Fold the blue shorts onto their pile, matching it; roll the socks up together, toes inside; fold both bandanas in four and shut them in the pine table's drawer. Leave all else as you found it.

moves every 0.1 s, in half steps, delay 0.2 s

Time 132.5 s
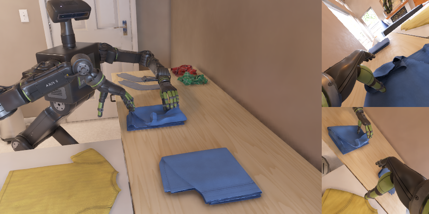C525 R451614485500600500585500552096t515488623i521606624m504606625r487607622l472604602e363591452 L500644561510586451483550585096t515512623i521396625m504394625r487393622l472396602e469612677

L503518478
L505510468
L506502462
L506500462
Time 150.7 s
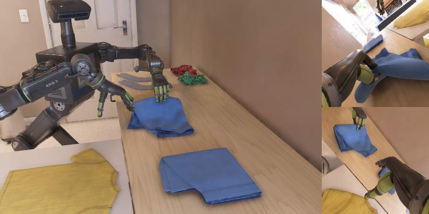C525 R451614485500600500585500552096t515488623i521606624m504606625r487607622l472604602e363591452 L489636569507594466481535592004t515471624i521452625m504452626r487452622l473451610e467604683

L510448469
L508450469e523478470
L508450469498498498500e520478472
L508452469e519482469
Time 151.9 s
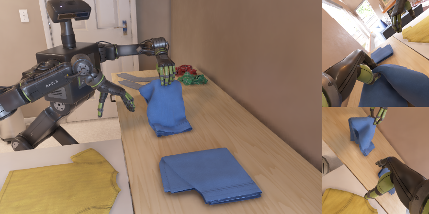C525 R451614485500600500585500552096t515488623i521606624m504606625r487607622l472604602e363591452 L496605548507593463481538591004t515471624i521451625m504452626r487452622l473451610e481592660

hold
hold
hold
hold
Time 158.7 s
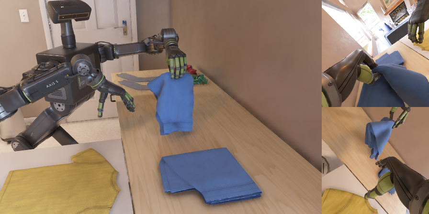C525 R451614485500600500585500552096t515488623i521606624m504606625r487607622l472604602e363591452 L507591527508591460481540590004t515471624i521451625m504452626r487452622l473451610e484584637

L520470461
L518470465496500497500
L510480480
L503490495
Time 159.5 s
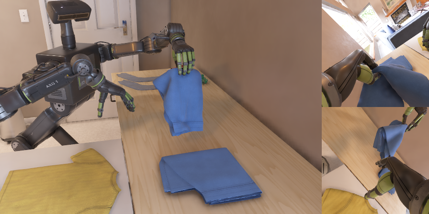C525 R451614485500600500585500552096t515488623i521606624m504606625r487607622l472604602e364591452 L513583514509591458482543589004t515471624i521451625m504452626r487452622l473451610e482580621

hold
L499496504
L499496506 B500500499
L500496508 B500500498
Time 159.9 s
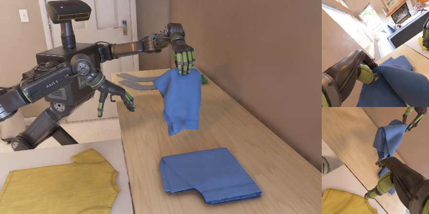C525 R451614485500600500585500552096t515488623i521606624m504606625r487607622l472604602e364591452 L513583514509590458482543589004t515471624i521451625m504452626r487452622l473451610e482580621

L500496510500498500500 B500500497
L500496510 B501500496
L501496513500498500500 B501501495
L503496513 B501501494
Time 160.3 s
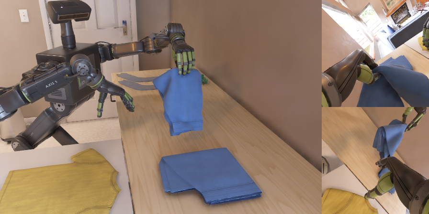C525 R450614485500600500586500552096t515488623i521606624m504606625r487607622l472604602e363591452 L513583515509591458482542589004t515471624i521451625m504452626r487452622l473451610e483580622

L505496517500496500500 B500501493
L504496519 B501500491
L504496521500496500500 B501501490
L506496522500496500500 B501501489
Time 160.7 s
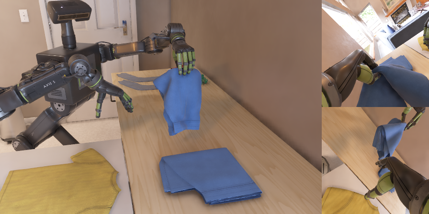C525 R449614484500600500587500550096t515488623i521606624m504606625r487607622l472604602e361591452 L513583515509591459482542589004t515471624i521451625m504452626r487452622l473451610e484580622

L507496524500494500500 B501501489
L507496526500494500500 B501501488
L507496526500496500500 B501501487
L508496528500496500500e503496525 B501501486
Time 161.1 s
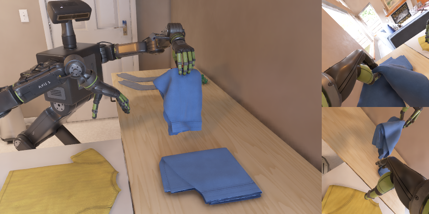C525 R446614482500600500588500547096t515488623i521606624m504606625r487607622l472604602e357591453 L513583515509591459481542589004t515471624i521451625m504452626r487452622l473451610e486580623

L510496531500494500500 B502501485
L511496533500492500500 B502501484
L511500533500492500500 B502501483
L509496535500494500500 B502502482
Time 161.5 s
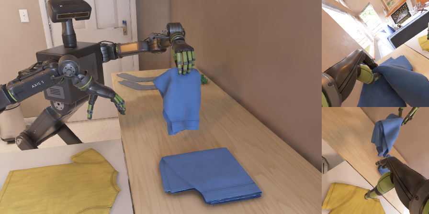C525 R442613479500600500590500544096t515488623i521606624m504606625r487607622l472604602e352590454 L513583515509590458482543589004t515471624i521451625m504452626r487452622l473451610e489580624

L511494537500494500500 B502502481
L512494539500492502500 B502502480
L512496539500492500500 B502501480
L514496540500492500500 B502501479
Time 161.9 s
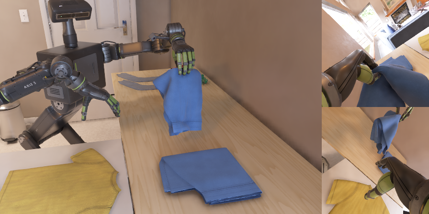C525 R438614476500600500592500539096t515488623i521606624m504606625r487607622l472604602e346590456 L513583515509591459482542589004t515471624i521451625m504452626r487452622l473451610e493580625

L514496540500492500500 B502501479
L512496541500492500500e500498539 B502502478
L515496544500490500500e500496541 B502502478
L515496546500490500500e500500537 B502502477
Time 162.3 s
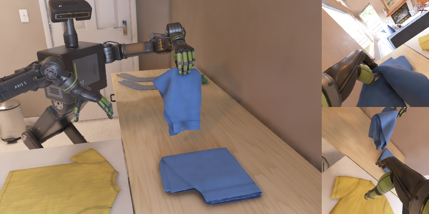C525 R432614473500600500594500533096t515488623i521606624m504606625r487607622l472604602e339590459 L513583514509591458482543589004t515471624i521451625m504452626r487452622l473451610e497581625

L515496546500492500500e500502539 B502502477
L515496544500492500500e500502539 B502502476
L517494546500490500500e499496536 B503502476
L515496546502490500500 B503502475
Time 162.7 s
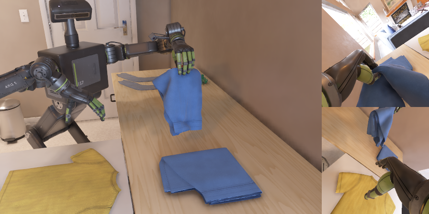C525 R425614470500600500596500526096t515488623i521606624m504606625r487607622l472604602e331591462 L513583515509590458482543589004t515471624i521451625m504452626r487452622l473451610e501581626

L515498546502490500500 B502502475
L516496548500490500500 B502502475
L516494550500490500500 B503502475
L516496548500490500500 B503502475
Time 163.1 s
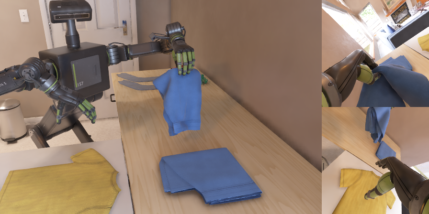C525 R418614467500600500598500519096t515488623i521606624m504606625r487607622l472604602e324591466 L513584514509591459482542589004t515471624i521451625m504452626r487452622l473451610e505581625

L517498546500490500500 B502502475
L517498546500490500500 B502502475
L516496548500490500500 B503502474
L516494548500490500500 B503502475
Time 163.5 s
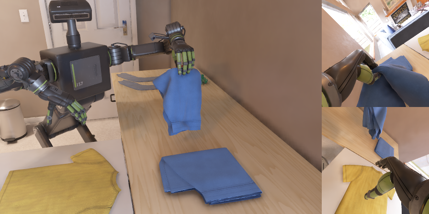C525 R410614465500600500599500512096t515488623i521606624m504606625r487607622l472604602e316591471 L513583514509591459482542589004t515471624i521451625m504452626r487452622l473451610e509582625

L517496546500490500500 B503502475
L517496546500490500500 B502502475
L516496548500490500500e495500544 B502502475
L516496548500490500500e495500546 B502502475
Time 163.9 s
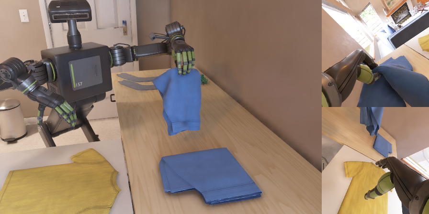C525 R402614464500600500600500504096t515488623i521606624m504606625r487607622l472604602e309591477 L513583514509590458482543589004t515471624i521451625m504452626r487452622l473451610e513583624

L515496546500492500500e494500538 B503502476
L515498544502492500500e494502538 B503502476
L516496542502490500500 B502502476
L516496542500490500500 B502502477
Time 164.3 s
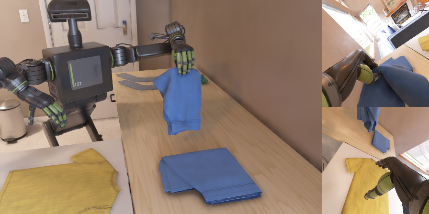C525 R394614463500600500600500497096t515488623i521606624m504606625r487607622l472604602e302591483 L513583515509590458482543589004t515471624i521451625m504452626r487452622l473451610e516583624

L513494544500492500500 B502502477
L513496544500492500500 B502501478
L514496540500492500500 B502501478
L514496540500492500500 B502502479
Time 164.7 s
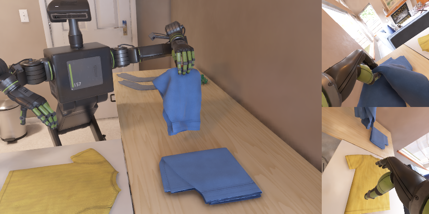C525 R387614462500600500599500490096t515488623i521606624m504606625r487607622l472604602e297591489 L513583514509591458482542589004t515471624i521451625m504452626r487452622l473451610e519584623

L513496537500492500500 B502502480
L513496537500492500500 B502502481
L513496535500492500500 B502501481
L511496533500492500500 B502501482
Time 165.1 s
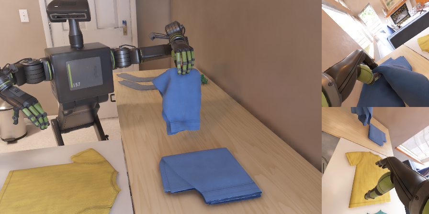C525 R380614463500600500599500483096t515488623i521606624m504606625r487607622l472604602e292591495 L512583514508591458482543589004t515471624i521451625m504452626r487452622l473451610e521585622

L510496533500494500500 B502501482
L510496531502494500500 B502502484
L510498529502494500500 B502502484
L511498527500494500500 B501501485
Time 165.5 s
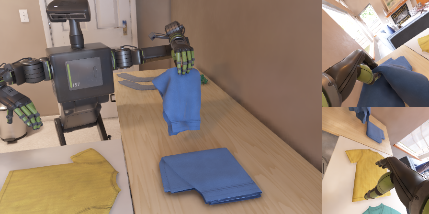C525 R373614463500600500597500477096t515488623i521606624m504606625r487607622l472604602e287591501 L512583514508590458482543589004t515471624i521451625m504452626r487452622l473451610e523587620

L509498526500494500500 B501501486
L505496526500496500500 B501501488
L507496524500496500500 B501501488
L508496520500496500500 B501501489
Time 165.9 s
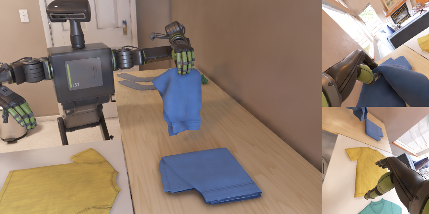C525 R369613464500600500596500474096t515488623i521606624m504606625r487607622l472604602e285591504 L513583514508591459482542589004t515471624i521451625m504452626r487452622l473451610e523587619

L507496518500496500500 B501501490
L507496516500496500500 B501501491
L505496513 B501500492
L503496513500498500500 B501500493
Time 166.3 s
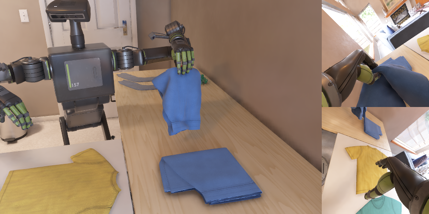C525 R366613464500600500595500470096t515488623i521606624m504606625r487607622l472604602e283591508 L512583514508591458482542589004t515471624i521451625m504452626r487452622l473451610e524588619

L502496511 B501500494
L502496509500498500500 B500501495
L502498509 B500501497
L501498506500498500500 B500500498
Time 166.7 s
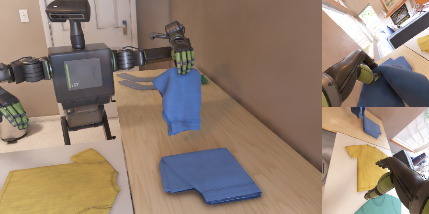C525 R363613465500600500595500468096t515488623i521606624m504606625r487607622l472604602e281591510 L512583514508591458483542589004t515471624i521451625m504452626r487452622l473451610e524589618

hold
L498496500
hold
hold
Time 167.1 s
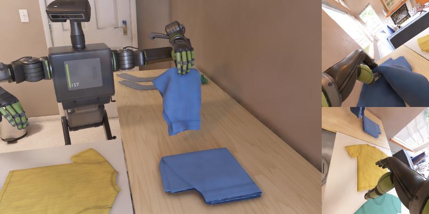C525 R363613465500600499595500468096t515488623i521606624m504606625r487607622l472604602e281591511 L512583514508591458482542589004t515471624i521451625m504452626r487452622l473451610e524589618

L500498502
hold
hold
hold
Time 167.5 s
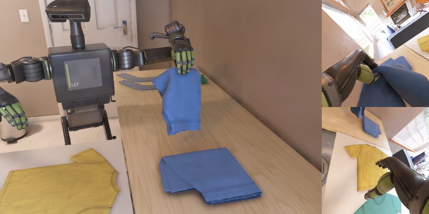C525 R363613465500600500595500468096t515488623i521606624m504606625r487607622l472604602e281591510 L512583514508591458482542589004t515471624i521451625m504452626r487452622l473451610e524589618

hold
hold
hold
hold
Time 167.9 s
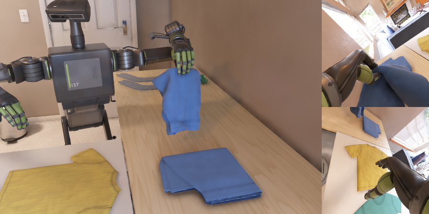C525 R363613465500600500595500468096t515488623i521606624m504606625r487607622l472604602e281591510 L512583514508591458482542589004t515471624i521451625m504452626r487452622l473451610e524589618

hold
hold
hold
hold
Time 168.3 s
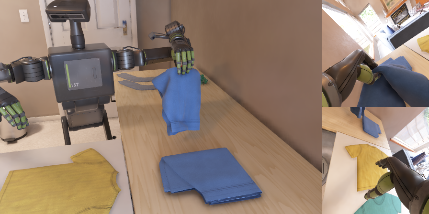C525 R363613465500600500595500468096t515488623i521606624m504606625r487607622l472604602e281591510 L512583514508591458482542589004t515471624i521451625m504452626r487452622l473451610e524589618

hold
hold
hold
hold
